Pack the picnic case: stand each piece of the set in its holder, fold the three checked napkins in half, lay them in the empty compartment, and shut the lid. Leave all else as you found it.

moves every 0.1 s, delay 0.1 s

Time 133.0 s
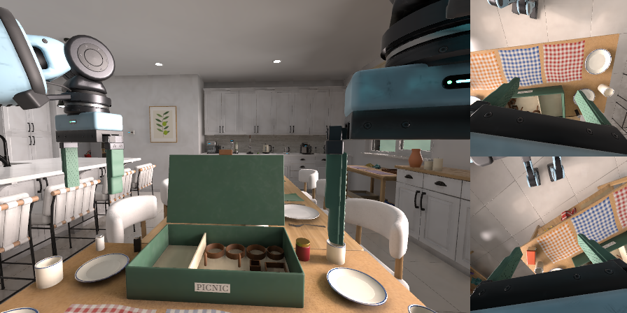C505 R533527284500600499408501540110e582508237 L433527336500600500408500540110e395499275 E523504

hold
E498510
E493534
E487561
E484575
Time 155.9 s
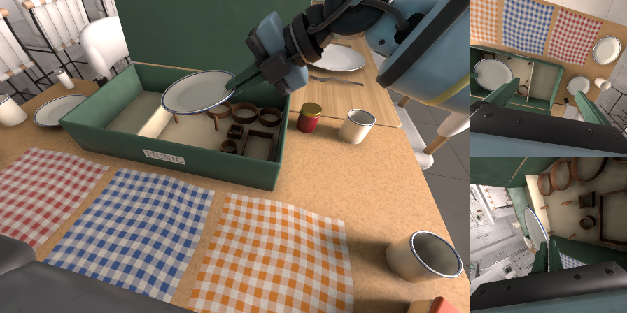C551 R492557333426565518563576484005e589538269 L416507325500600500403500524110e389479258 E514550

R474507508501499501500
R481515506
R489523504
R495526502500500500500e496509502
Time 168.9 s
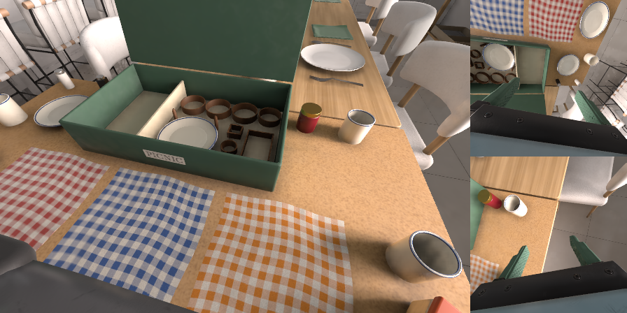C551 R614555308492591541598500518081e634533215 L408508335486596525408478534110e388477253 E514550

L481493517513510513500e498497488
Re500497498 L481491517513511514500e497497487
L480488518513512515500e497497486
L479486517513513517500e497497485
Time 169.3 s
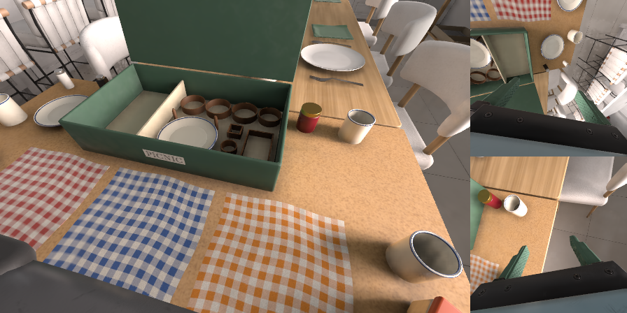C551 R614555308492591541598500518081e634532215 L399505343475585546421455541110e387476248 E514550

L480485516513515519500e496498484
L483483514512516520500e496498483
L484482512511517522500e497498483
L486481510511518525500e496499482
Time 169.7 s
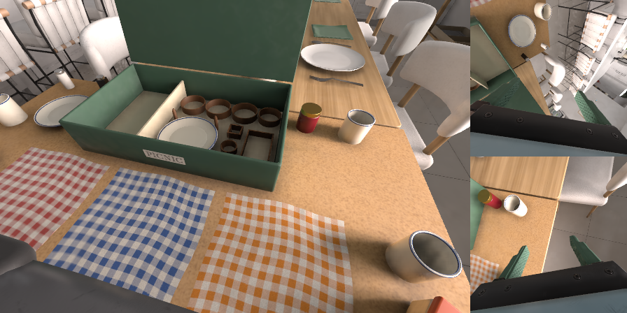C551 R614555308492591541598500518081e634532215 L391498350466566567447427544110e385475241 E514550

L489481508510519526500e496500481
L492482505509519528500e496500480
L494483502509520530500e495501479
L497485498508521531500e494502477
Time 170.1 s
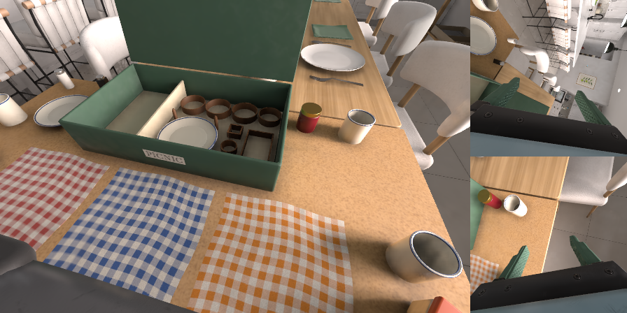C551 R614555308492591541598500518081e634532215 L386490354467540585494409541110e383475233 E514550

L499489494506520532500e494503477
L500493491505519531500e494505478
L500497489505517529500e493506479
L499500487504515528500e493507480
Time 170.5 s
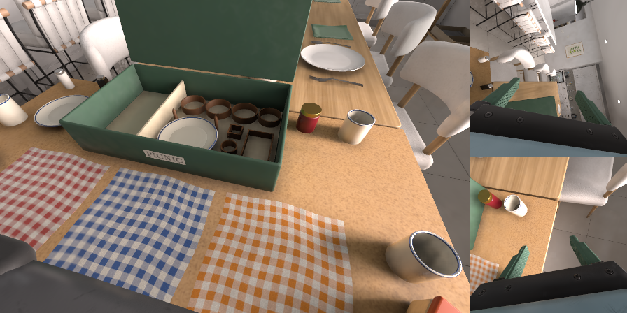C551 R614555308492591541598500518081e634532215 L385485352482518597549416525110e381476223 E514550

L498504486503513526500e493508481
L496507485502511524500e493509482
L494509485501509523500e493509483
L492511485501508522500e493509484
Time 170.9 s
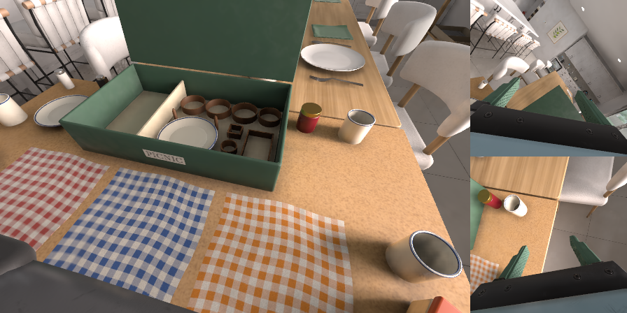C551 R614555308492591541598500518081e634532215 L385486346497509600581442507110e378480214 E514550

L491514485500507520500e494509485
L490517485499507519500e494510485
L490519485498507519500
L489522485497506519500
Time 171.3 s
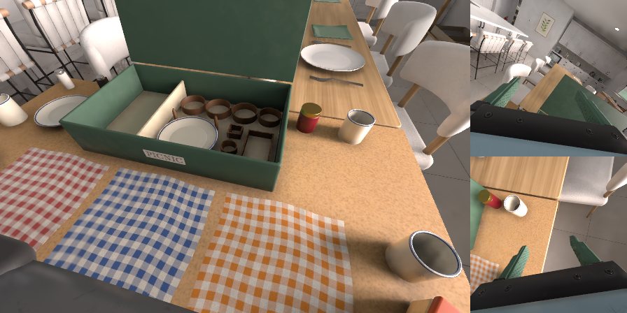C551 R614555308492591541598500518081e634532215 L381492339506509599596471497110e374484207 E514550

L489524485496505519500
L490527485495505519500
L489530484495506519500e493514487
L488532483494505518500e492516487
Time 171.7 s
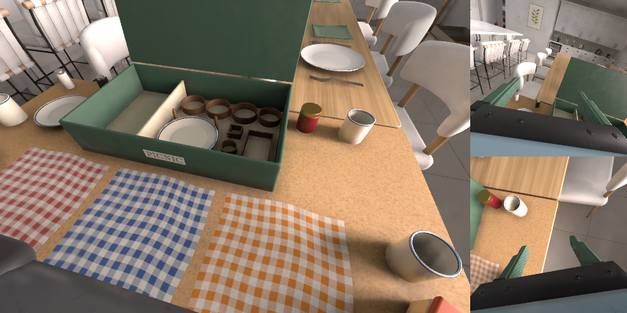C551 R614555308492591541598500518081e634532215 L376503332511517598599500489110e372489201 E514550

L488534484493505517500e494513488
L488535484492505517500e495513489
L487536483492504517500e495513490
L486536483492504517500e495513490
